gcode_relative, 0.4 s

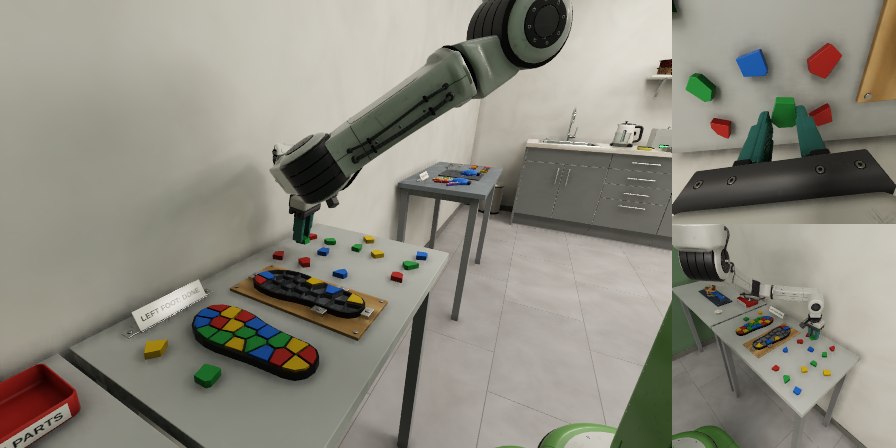R 785 -157 59, 15 -1 -99, 5 100 0, 32. Base. Camera 361 640 414, 35 -88 -33, -92 -38 3

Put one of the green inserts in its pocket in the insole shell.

G91 G1 X-61.4 Y78.7 Z9.9 A0.4 B0.4 C-28.0 S0.0
